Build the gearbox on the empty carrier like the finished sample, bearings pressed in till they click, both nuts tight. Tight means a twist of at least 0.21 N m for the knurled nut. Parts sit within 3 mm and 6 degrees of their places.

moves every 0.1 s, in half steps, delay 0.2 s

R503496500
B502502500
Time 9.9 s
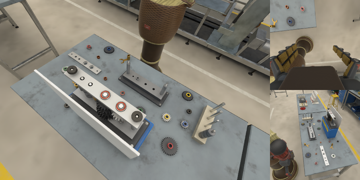C559 R442588500500600500422500563132e526458515

B506507501
B512514502
B518522503
B524529504
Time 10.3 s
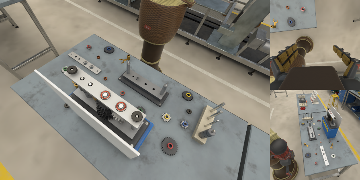C559 R442588498500600499422501563132e526458513

B529535505
B533540506
B536544507
B539546507
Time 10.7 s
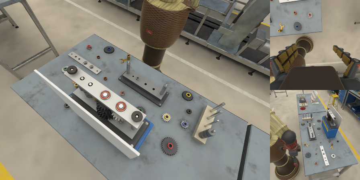C559 R446588479500600500421500562132e530458498

B540548507
B541550507
B541549507
B539547507
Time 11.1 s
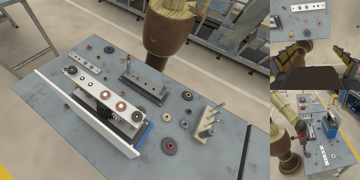C559 R452588451500600500420500560132e535458473

B536544507
B533540506
B530535505
B525530504
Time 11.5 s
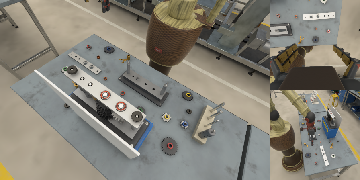C559 R459588424500600500419500559132e541458447

B519523503
R502498504 B513515502
B506508502
hold
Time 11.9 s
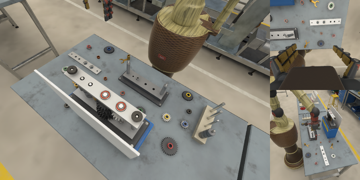C559 R463588408500600500418500558132e546458430

hold
hold
hold
hold
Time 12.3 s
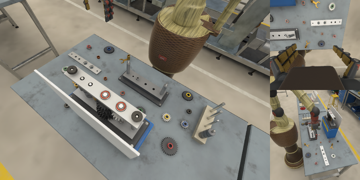C559 R464588407500600500418500558132e547458428

hold
hold
hold
hold
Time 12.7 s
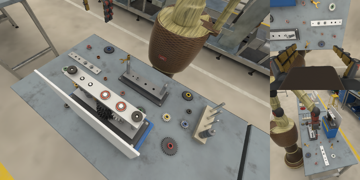C559 R463588406500600500418500558132e546458427

hold
R526492486500500500460
R552488472500500500460
R580494459500500500460
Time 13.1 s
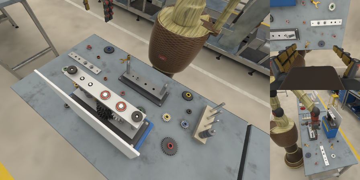C559 R464588407500600500418500558132e546458427

R597506450
R601516445
R599518444499500499460
R598520446499500499460
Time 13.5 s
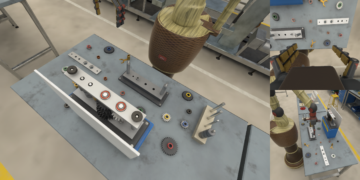C559 R481589397500600501418499558125e556455426

R598520446499498499460
R599522447499500499460
R601522445497500497460
R601520445497500497460
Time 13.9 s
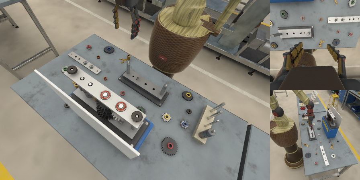C559 R501594385499600501418499557090e566453425

R601520445499500499460
R599522447499500499465
R599522447
R598520446
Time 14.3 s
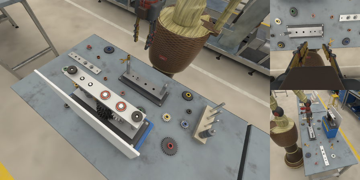C559 R523599374499600501418498558053e573453424

R598520446
R598522446
R598522446
R598520446
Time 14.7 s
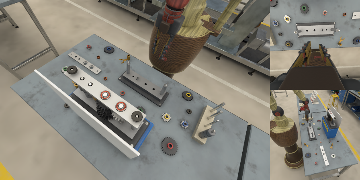C559 R543604362498600501418498558032e577454420

R598520446
R599522447
R599522447
R598520446
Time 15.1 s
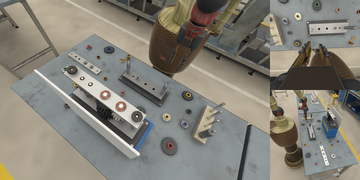C559 R564609350498600501418498558032e580456413

R598520446
R598520446
R598520446
R598520446
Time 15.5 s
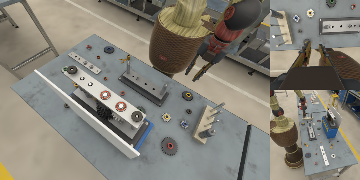C559 R585614339498600501418498558032e586460402

R598522446
R598522446
R598520446
R594518447
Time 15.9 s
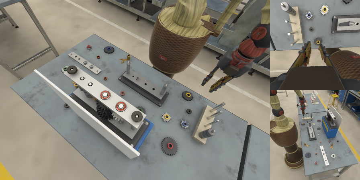C559 R606619327498600501418498558032e595465390

R587518452497498497500
R570514461
R552510472
R529504486
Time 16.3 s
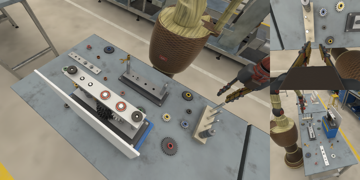C559 R626624317499600501418498557032e605472380

hold
hold
hold
hold
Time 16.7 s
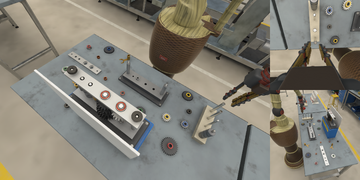C559 R631625314499600500418499557032e608474377

hold
R501496501
R500494503
hold
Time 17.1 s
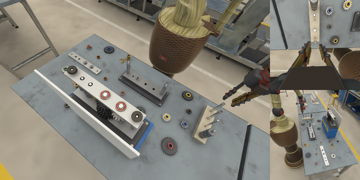C559 R631625314500600500418500557032e608474377

hold
hold
hold
R496516499
R491538498500502500500
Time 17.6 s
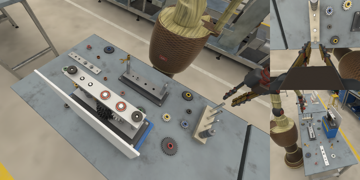C559 R631624314500600500418500557032e608474377

R493556499
R497560500
R499560504
R500558506
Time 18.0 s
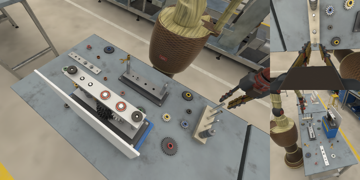C559 R630632313500600500418499558032e609479372

R500556506
R499554504
R499540501
R499526504
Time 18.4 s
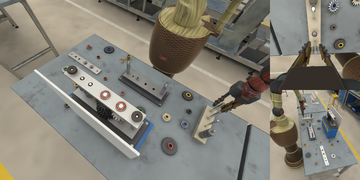C559 R630645313500600501418499558032e612487366

R499512504
hold
hold
R500496503500500500468
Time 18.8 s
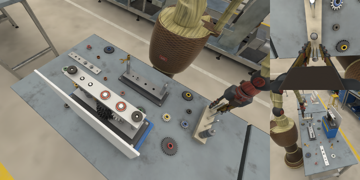C559 R630653313500600500418499558032e613492362

R500496503
hold
hold
hold
hold
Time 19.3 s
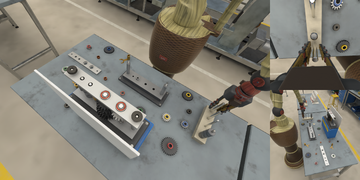C559 R630653313500600500418499558032e613492362

hold
hold
hold
hold
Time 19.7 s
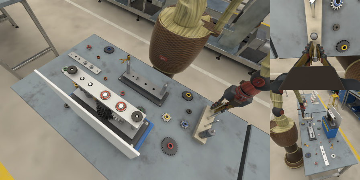C559 R630653313500600500418499558014e613492362

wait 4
R499496504
hold
hold
R499468504
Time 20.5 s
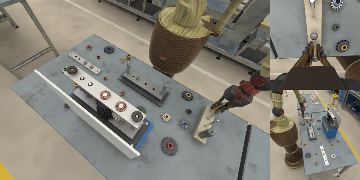C559 R630653313500600500418500558013e613492362

R495442506
R475428515
R446432530
R421450542
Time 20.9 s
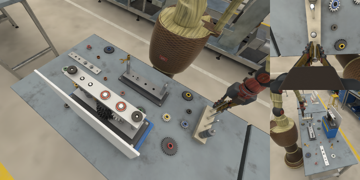C559 R629645313500600500418500558013e611488365

R409468547
R402482552
R402484552
R402484552
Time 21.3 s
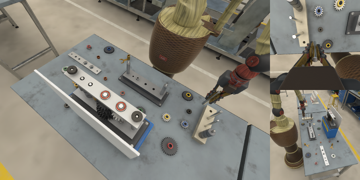C559 R612637322501600500418501558013e602478374

R401484553
R401484553
R401484553
R401484553
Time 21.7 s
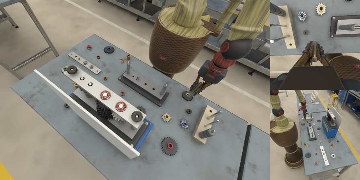C559 R591634332501600500418501558013e590473380

R401486553
R399486552
R399486552
R401486553
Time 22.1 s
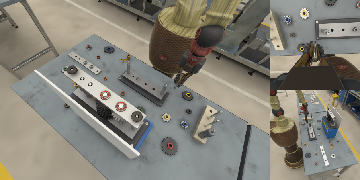C559 R570632343501600500418501558013e579469388

R402490552
R403500550
R409510547
R434520534
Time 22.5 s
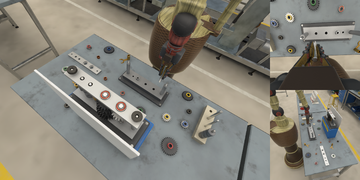C559 R550630353501600500418501558013e569467395

R461526522
R485518511
hold
hold
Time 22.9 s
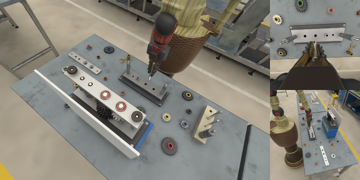C559 R537635359500600500418500558013e560470395

hold
R487504491
R476512479
R476516476
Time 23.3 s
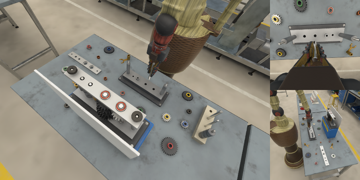C559 R537636359499600500418499558013e560470394

R482514481
R491512492
R497508500
R500506503
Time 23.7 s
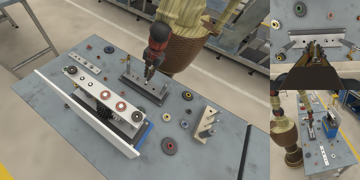C559 R533640354500600501418499558013e556474390

R499504501
R499506501
R499506501
hold
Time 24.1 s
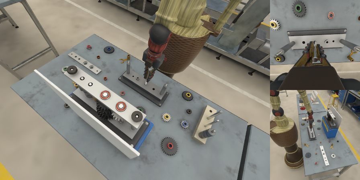C559 R533642354500600500418499558013e555476388

hold
hold
R500512503
R500528503
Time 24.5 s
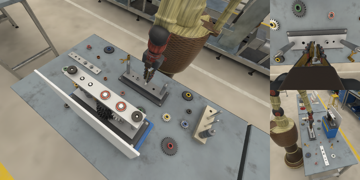C559 R533643354500600501418499558013e554477387

R500530503
R500520503
R500508503
hold
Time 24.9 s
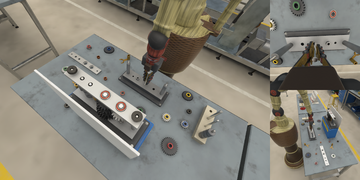C559 R533648354500600501418499558013e552481384

hold
hold
hold
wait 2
R500498503500500500515
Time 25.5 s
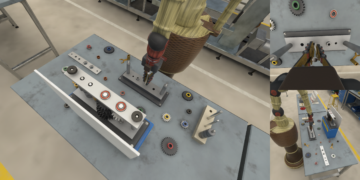C559 R533649354500600500418499558013e552482383

hold
hold
hold
hold
hold
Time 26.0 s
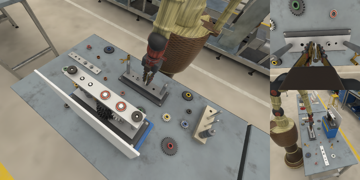C559 R533649354499600501418499558021e552482383

hold
hold
R500470503
R499440501
R499410501
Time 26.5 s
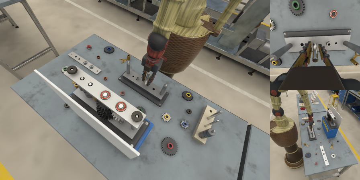C559 R533650354500600501418499558028e552482383

R503400503499500499504
R517402491
R534420480
R562450464
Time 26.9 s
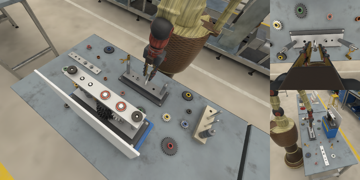C559 R533633354499600500418500558028e559470393

R584478449
R595494446
R596498444
R595498446
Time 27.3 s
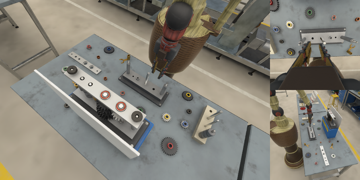C559 R545622347499600500418500558032e569464397

R595500448
R595502448
R595502446
R596502444
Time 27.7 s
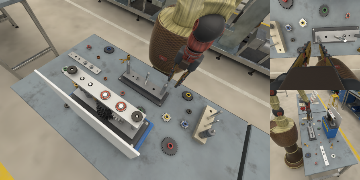C559 R565622335499600500418499558032e577465391

R596502444
R596502447
R595502446
R595500446
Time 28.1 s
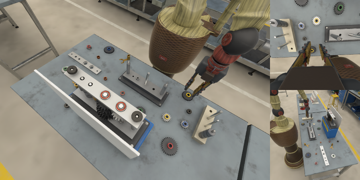C559 R585623323499600500418499558032e587469383

R594502447
R592502449
R587502452
R570500461
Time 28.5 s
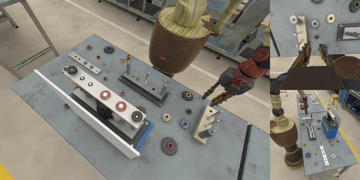C559 R605624311499600500418499558032e596473376

R550500475
R525496487
R507496498
hold
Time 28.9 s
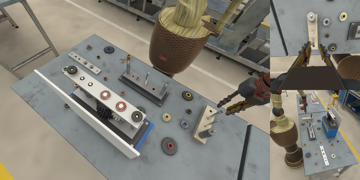C559 R621625302499600501418499558032e604477371

hold
R500518503
R500540503
R500556503
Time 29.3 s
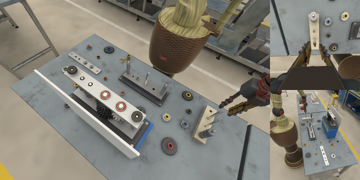C559 R621625302500600500418500558032e604478370

R500558500
R499560504
R497560506
R499556504
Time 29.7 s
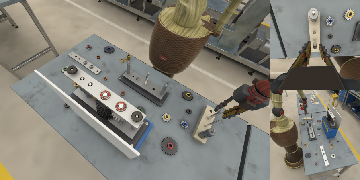C559 R622636301500600500418500558032e605484365

R499552504
R500540503
R500526503
R500510503
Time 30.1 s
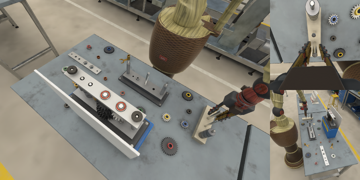C559 R621649302500600500418500558032e607492359

hold
hold
R500496503500500500468
hold
